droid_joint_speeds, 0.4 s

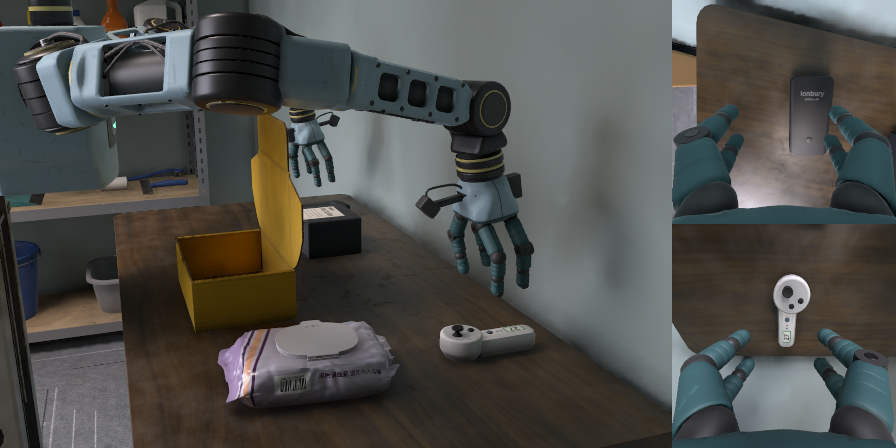R joints 104 53 -118 72 -79 68 103, 586 -392 123, 17 1 -99, -3 100 0, 70, tips 19 -43 131, 19 43 131, -19 43 131, -19 -43 131. L joints 106 56 -125 75 -80 63 -63, 568 413 93, 17 3 -99, 20 -98 0, 94, tips 19 55 131, 19 -55 131, -19 -55 131, -19 55 131. Torso joints 632. Base. Camera 126 -1174 445, 29 92 -28, 95 -30 -1

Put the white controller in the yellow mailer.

[-0.25, -0.33, 0.07, -0.56, 0.14, -0.06, -0.23, 0.37, 0.000, 0.000, 0.000, 0.000, 0.000, 0.000, 0.000, 0.000, 0.000, 0.000, 0.000, 0.000, -0.02, 0.04, 0.13, 0.34, -0.21, 0.07, 0.39, 0.15, 0.000, 0.000, 0.000, 0.000, 0.000, 0.000, 0.000, 0.000, 0.000, 0.000, 0.000, 0.000, -0.001, 0.000, 0.000, 0.000]
